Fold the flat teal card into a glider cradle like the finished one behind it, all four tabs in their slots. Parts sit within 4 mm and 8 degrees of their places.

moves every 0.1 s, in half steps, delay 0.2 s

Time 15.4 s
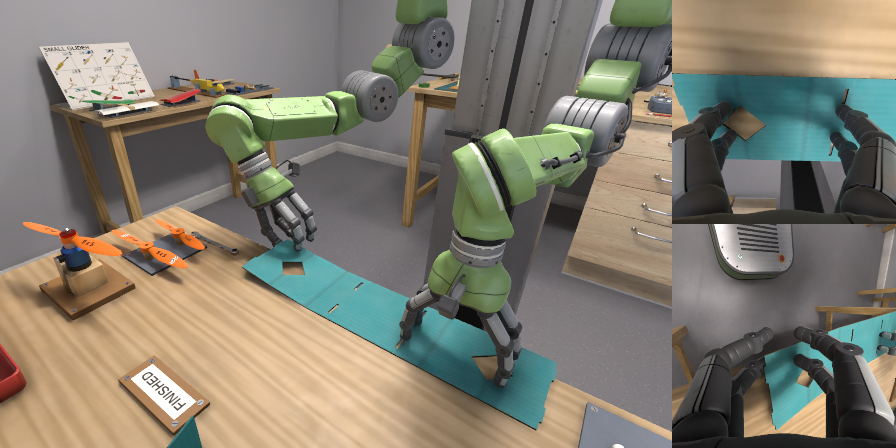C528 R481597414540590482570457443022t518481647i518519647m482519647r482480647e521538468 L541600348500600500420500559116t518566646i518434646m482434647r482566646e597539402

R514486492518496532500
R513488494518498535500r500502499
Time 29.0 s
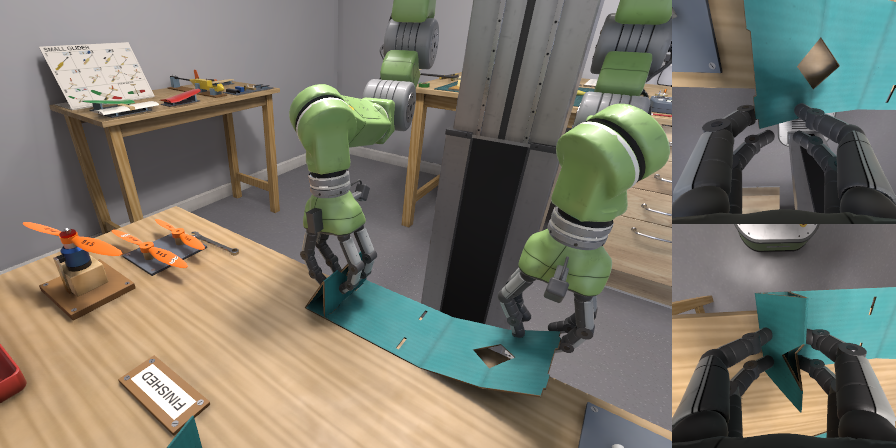C528 R502594379511599491580485441022t519481645i518519644m482519644r482479645e526541454 L568592350504600500419503559026t518519646i518477648m482481647r482519646e610539412

L481500512477500469500i500509498
L480500513478502467500
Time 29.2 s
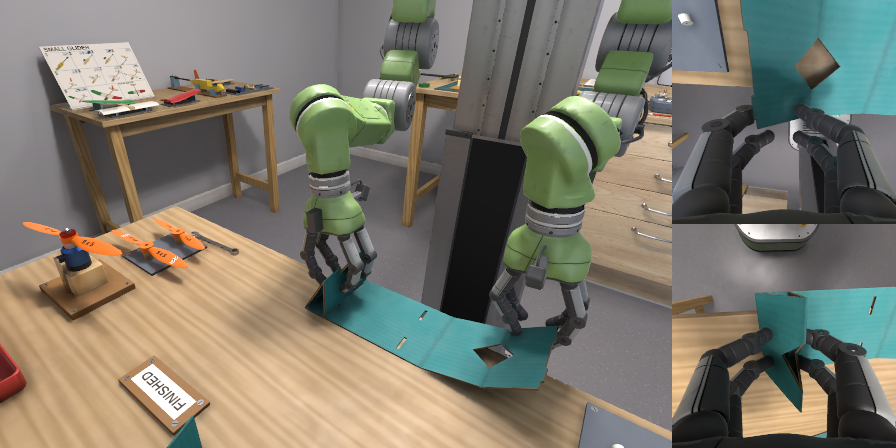C528 R502594379511599491580486441022t519480645i518519644m482519644r482480645e526541454 L567592351514599490420517558026t518519646i518476648m482481647r482519646e610539414

L479500515478502467500i500510497
L478502517478500467500i500511497
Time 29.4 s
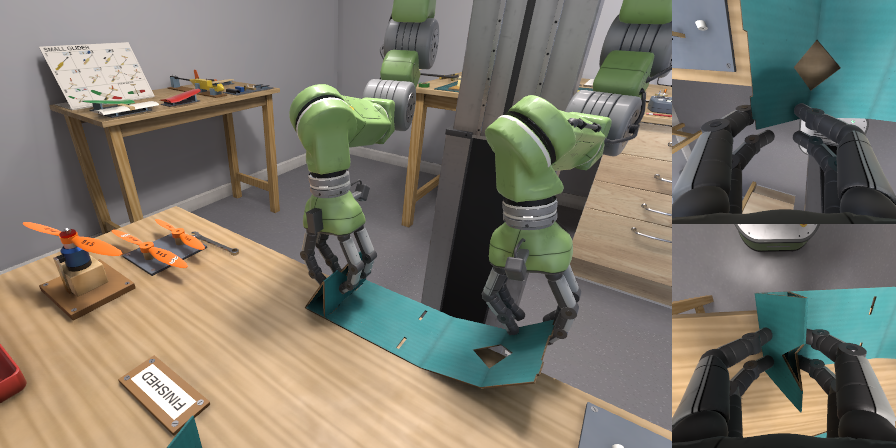C528 R502594379511599491580486441022t519480645i518518644m482519644r482479645e526541454 L566592352525595482423531556027t518519646i518476648m482481647r482519646e607538414

L478502517478500467500i500511497
L478502517478500467500
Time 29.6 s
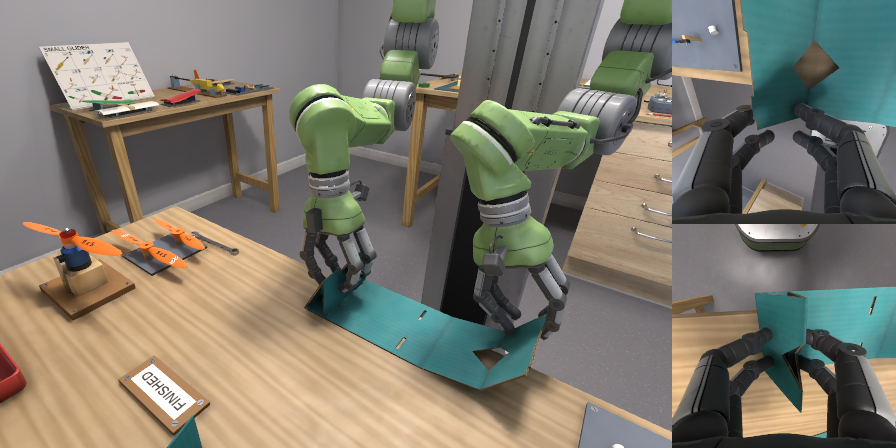C528 R502594379511599491580486441022t519480645i518518644m482519644r482479645e526541454 L565591353535590473427544553025t518519646i518478647m482481647r482519646e604538414

L477500518480500471500
L468488525489500484500
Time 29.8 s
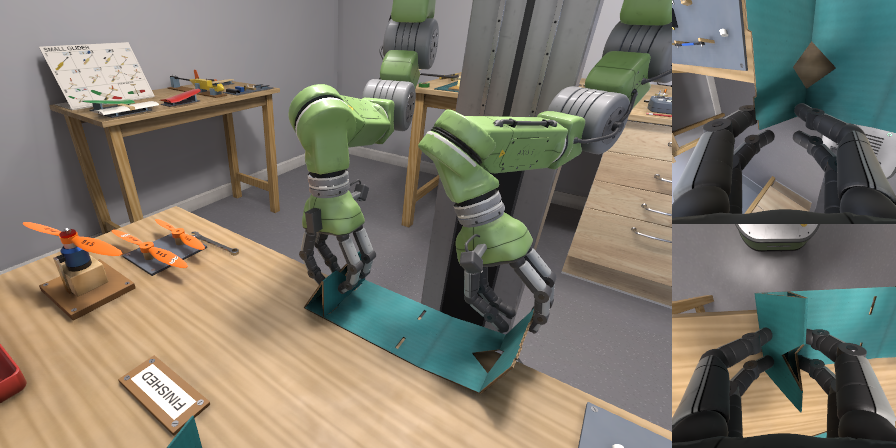C528 R501594379511599491580486441022t519480645i518518644m482519644r482479645e526541454 L563591354545582466433557548021t518519646i518482646m482481647r482519646e600537413

L459474531499500497500
L452464536510500511500i500505499
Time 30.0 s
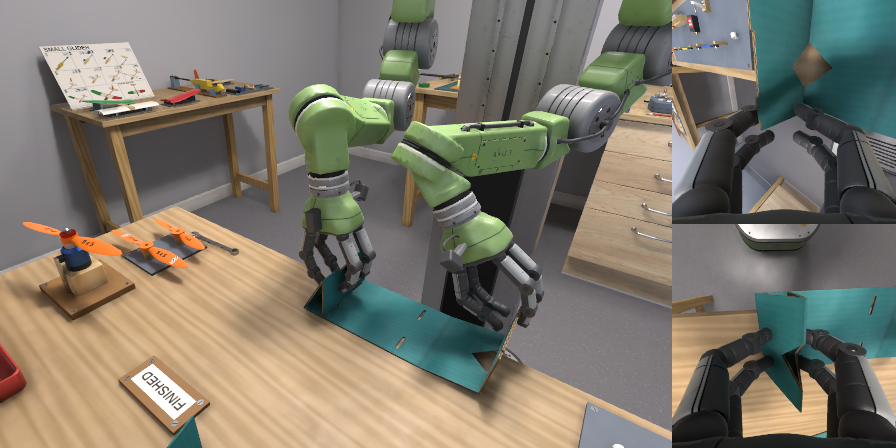C528 R501594379511599491580486441022t519480645i518518644m482519644r482479645e526541454 L560590356553575461439566544020t518519646i518483646m482481647r482519646e596536413

L452460536516500519500i500504499
L452464536521500527500i500504499
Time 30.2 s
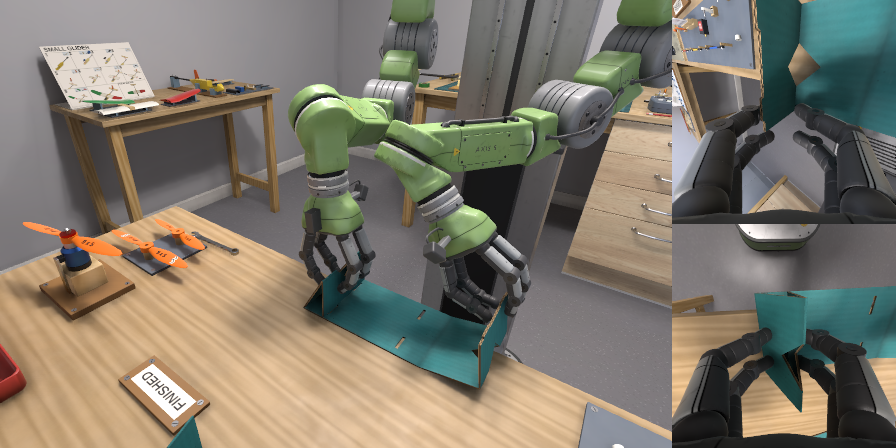C528 R501594379511599491580486442022t519480645i518518644m482519644r482479645e526541454 L556587360552576461438565544020t518519646i518483646m482481647r482519646e594533413

L453472534523500531500i500504499
L458482530522500528500
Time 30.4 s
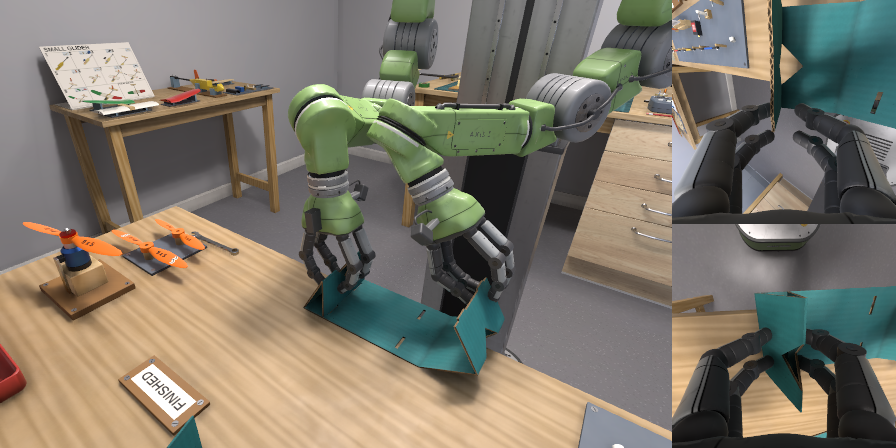C528 R501594379511599491580486442022t519480645i518518644m482519644r482479645e526541454 L551583363546582466433557548020t518519646i518483646m482481647r482519646e593531413

L469488523519500526500t500503500i500500499m500497500r500503500
L496486502520500524500t500506500i500496499m500494500r500506500
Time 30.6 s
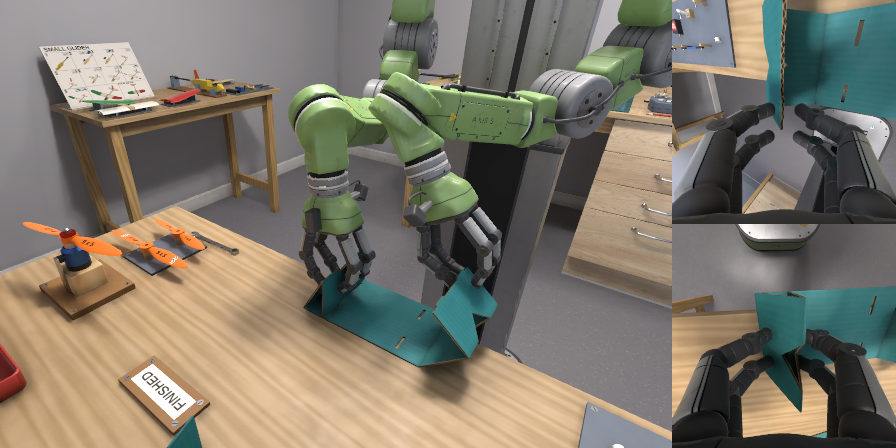C528 R501594379511599491580486442022t519480645i518518644m482519644r482479645e526541454 L545581367536589473428545553021t518519646i518482647m482481647r482519646e594531413

L525480483520500524500i500495499
L550476465521500527500i500496499
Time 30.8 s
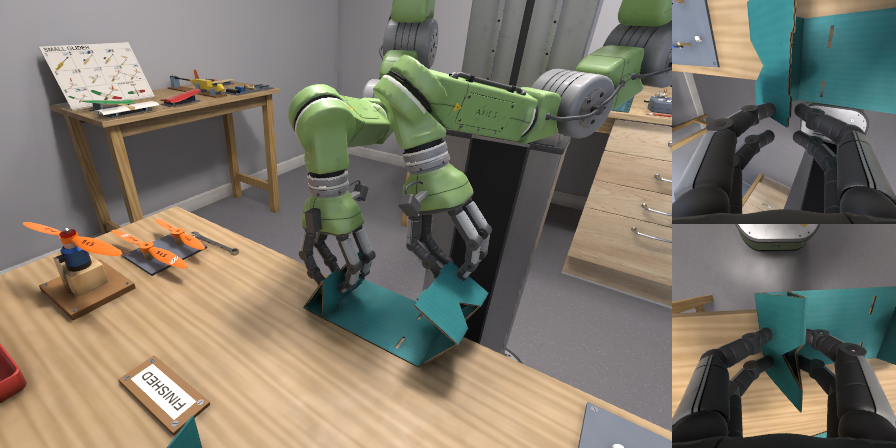C528 R501594379511599491580486442022t519480645i518518644m482519644r482479645e526541454 L542580369528594479424534555024t518521647i518481647m482480647r482520647e596531413

L563474457520500529500i500498499
L572474448520500529500i500499500
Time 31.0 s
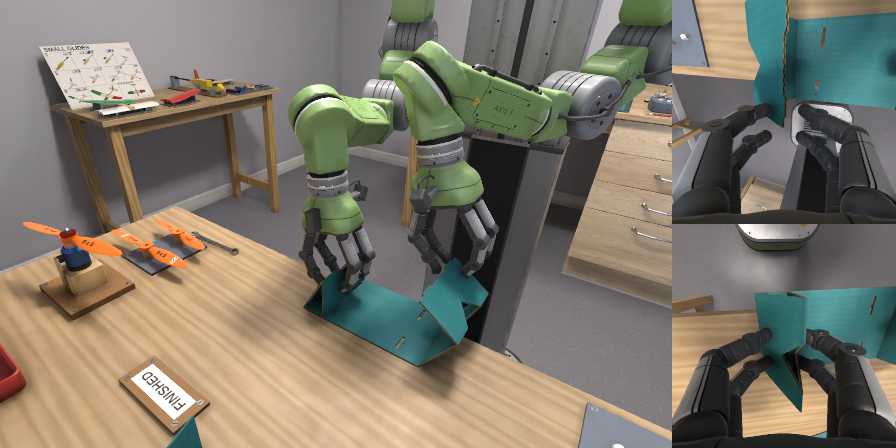C528 R501594379511599491580486442022t519480645i518518644m482519644r482479645e526541454 L546577367519597487421523557032t518524647i518477646m482476647r482524647e601532412

L575476443519500526500
L575488441521500527500
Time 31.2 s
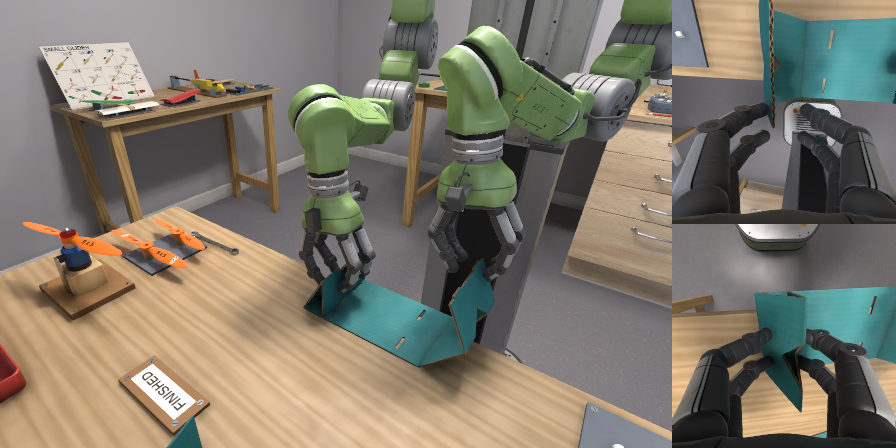C528 R501594379511599491580486442022t519480645i518518644m482519644r482479645e526541454 L552574362508600494420510559034t518525646i518475646m482475647r482525647e606532412

L567498438521500527500
L554512432522500528500
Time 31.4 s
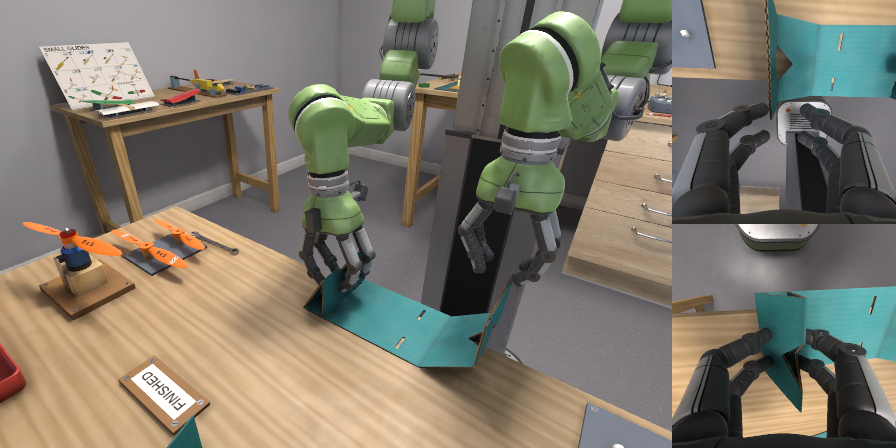C528 R501594379511599491580486442022t519480645i518518644m482519644r482479645e526541454 L560572356498600501419497559034t518525646i518475646m482475647r482525647e610532411

L540524428521500527500
L525540430519500526500
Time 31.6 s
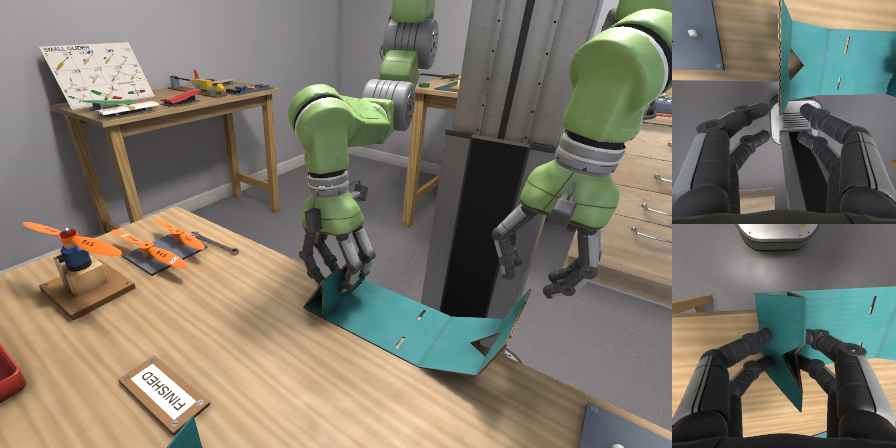C528 R501594379511599491580486442022t519480645i518518644m482519644r482479645e526541454 L566572350487599509420484558034t518525646i518475646m482475647r482525647e611531407

L508552439517500525500
L488556459515500521500
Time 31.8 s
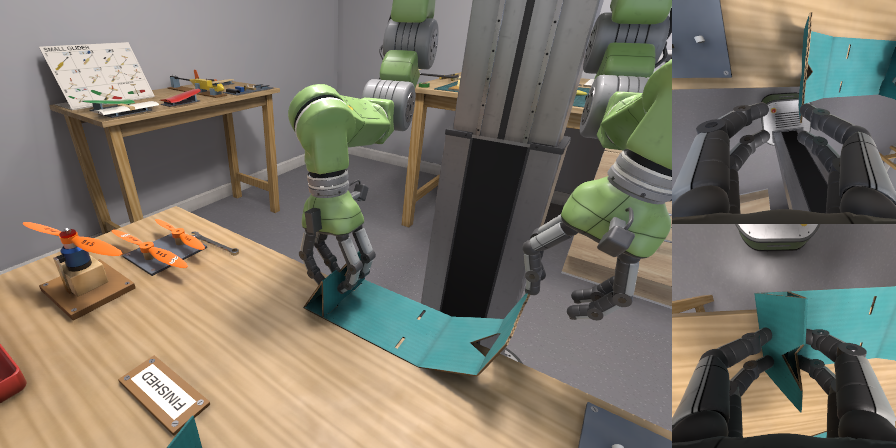C528 R501594379511599491580486442022t519480645i518518644m482519644r482479645e526541454 L570575343477596517423471557034t518525646i518475646m482475647r482525647e611532400

L473548483511498516500
L460520511505498510500
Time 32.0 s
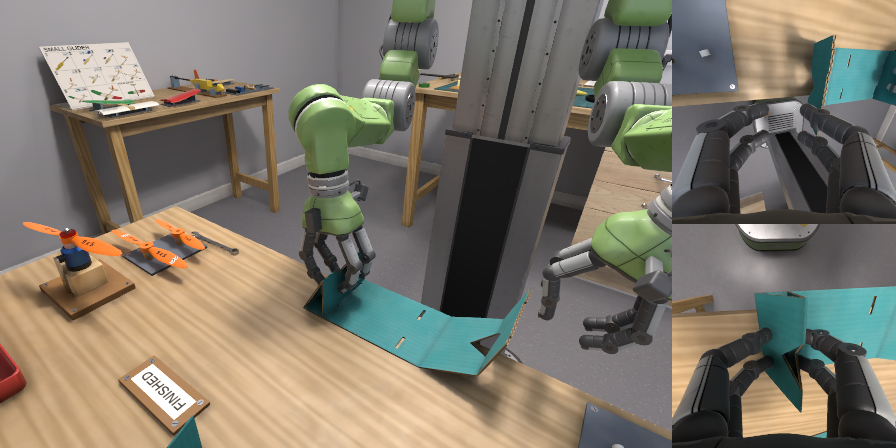C528 R501594379511599491580486441022t519480645i518518644m482519644r482479645e526541454 L570581337469592524426460554034t518525646i518475646m482475647r482525647e610534394

L453492530501500506500
L451476538
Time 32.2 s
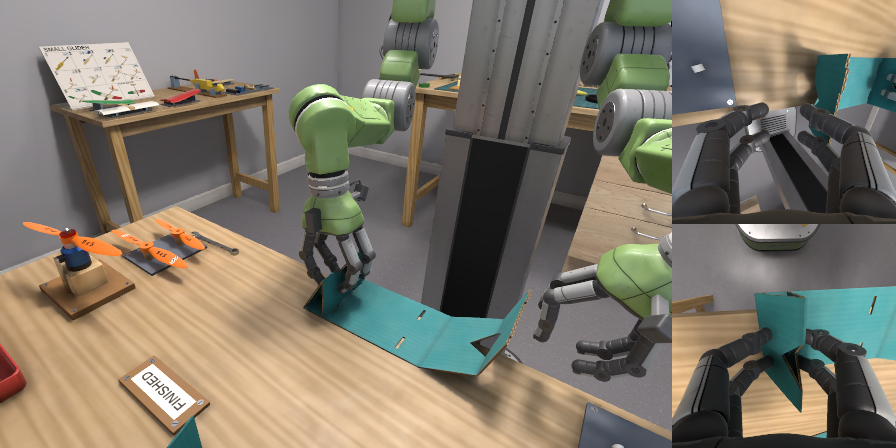C528 R501594379511599491580486441022t519480645i518518644m482519644r482479645e526541454 L567586336464589528428454552034t518525646i518475646m482475647r482525647e610535393

L451474538
L449478536
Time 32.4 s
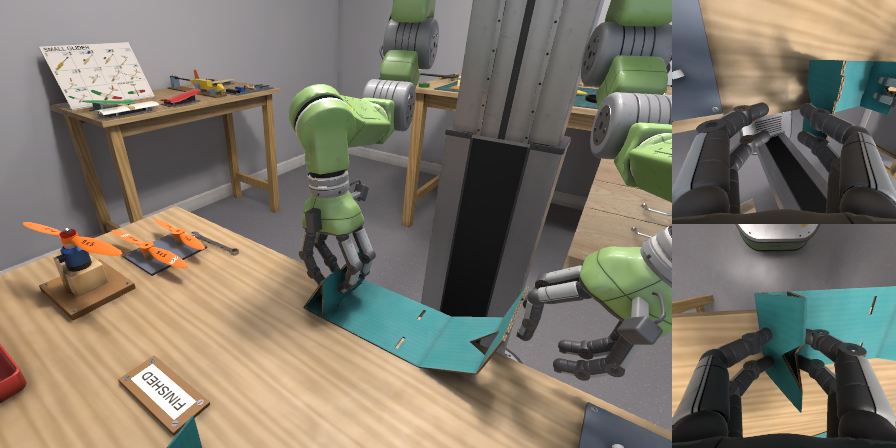C528 R501594379511599491580486441022t519480645i518518644m482519644r482479645e526541454 L562584339462588528429453552034t518525646i518475646m482475647r482525646e609536395

L448484538
L447494540
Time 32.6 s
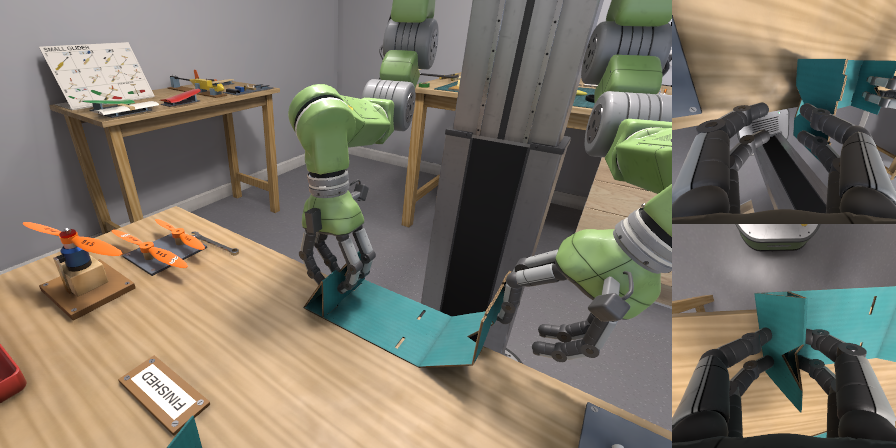C528 R501594379511599491580486442022t519480645i518518644m482519644r482479645e526541454 L557581343463589528429454553034t518525646i518475646m482475647r482525646e608536397

L446502542498500499500
L443508542495500492500
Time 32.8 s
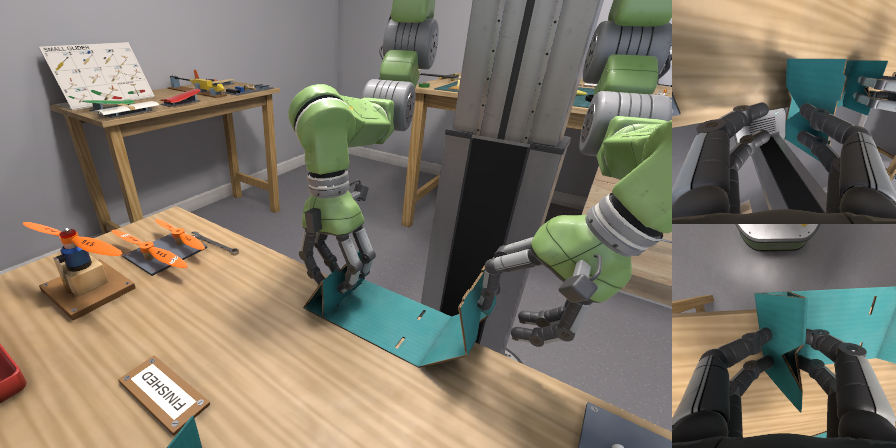C528 R501594379511599491580486441022t519480645i518518644m482519644r482479645e526541454 L551579347463589527429454553033t518524646i518475646m482475647r482525646e607537399

L444510541491500487500t500502501
L448514538487500480500t500502501
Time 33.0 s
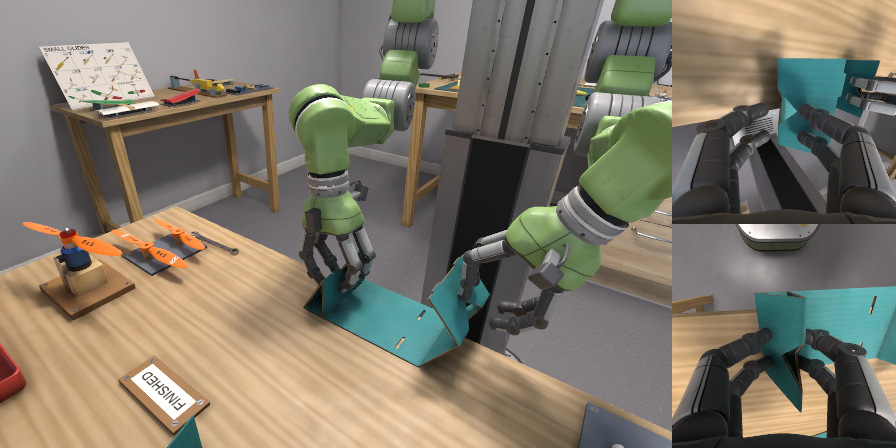C528 R501594379511599491580486441022t519480645i518518644m482519644r482479645e526541454 L546580351463589527428455553033t518524646i518475646m482475647r482525646e605538400

L455514534481500474500
L467514527478500472500r500501501
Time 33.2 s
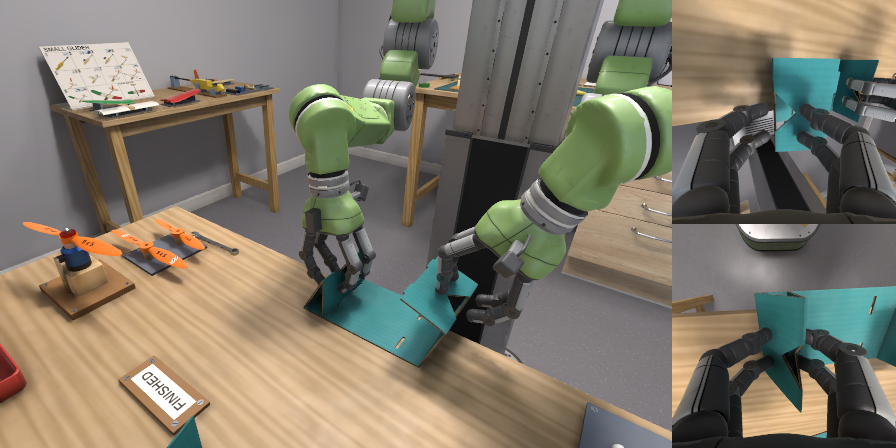C528 R501594379511599491580486441022t519480645i518518644m482519644r482479645e526541454 L540581355469592523426461555034t518525647i518475646m482475647r482524646e603538402

L477512518478500472500t500499500r500501501
L483512513479500473500
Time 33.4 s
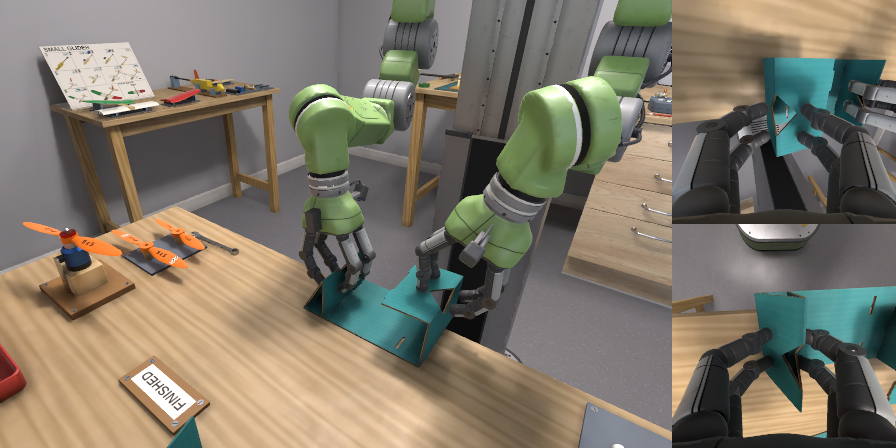C528 R501594379511599491580486442022t519480645i518518644m482519644r482479645e526541454 L536583358478596516422473557035t518526647i518475646m482475647r482525646e600537404

L487512509482500477500
L495508504488500485500
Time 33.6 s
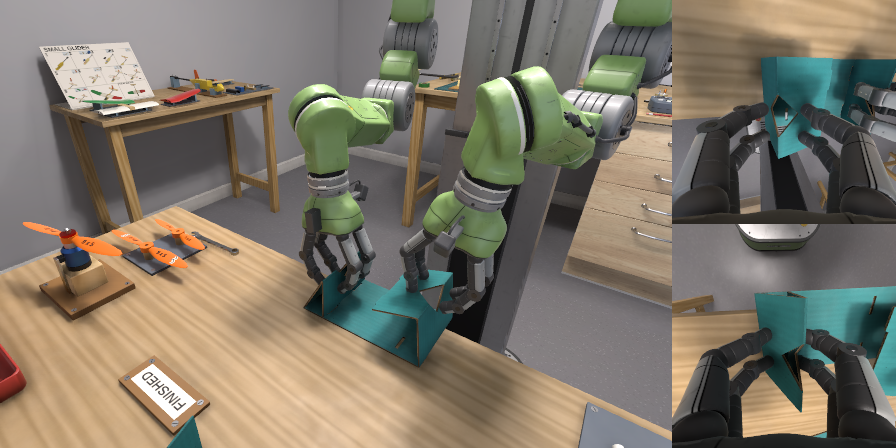C528 R501594379511599491580486442022t519480645i518518644m482519644r482479645e526541454 L534584359488599509420485559034t518525647i518475646m482475647r482526647e597536404

hold
Lr500499501
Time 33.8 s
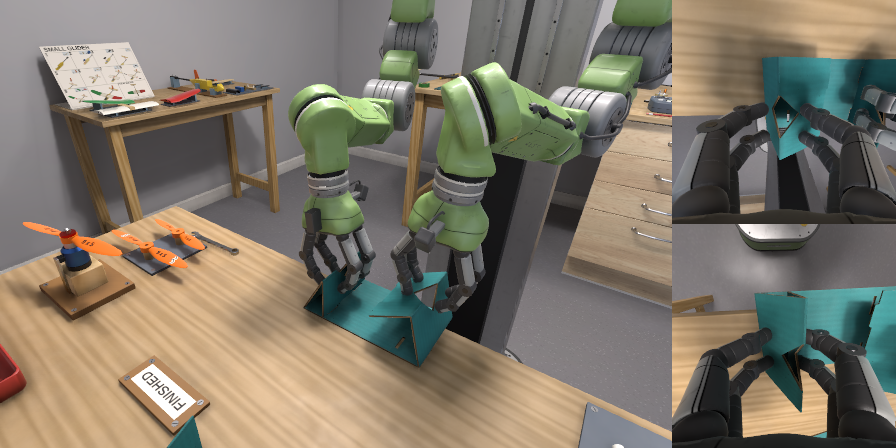C528 R501594379511599491580486442022t519480645i518518644m482519644r482479645e526541454 L533585360496600503420495559034t518525647i518475646m482475647r482526647e595536405

Lt500500499r500498500
L500502500500500500500
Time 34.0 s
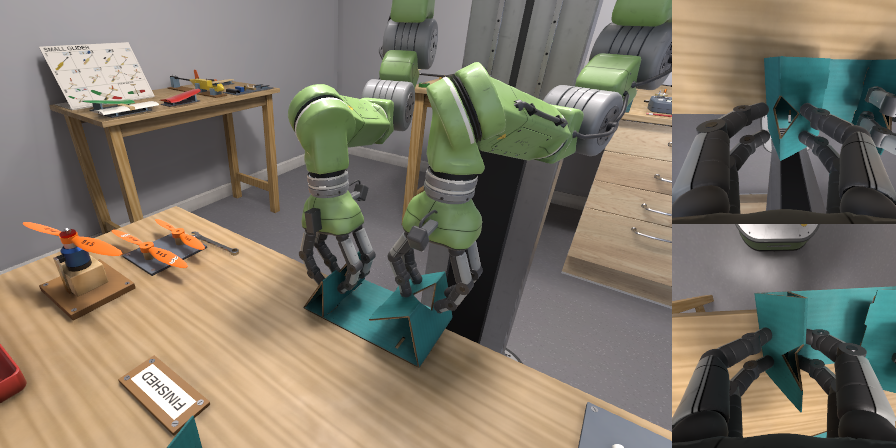C528 R501594379511599491580486442022t519480645i518518644m482519644r482479645e526541454 L533585360497600502419497559034t518525647i518475646m482475647r482526647e595536405

L499506502494500491500
L496512502487500483500r500498500
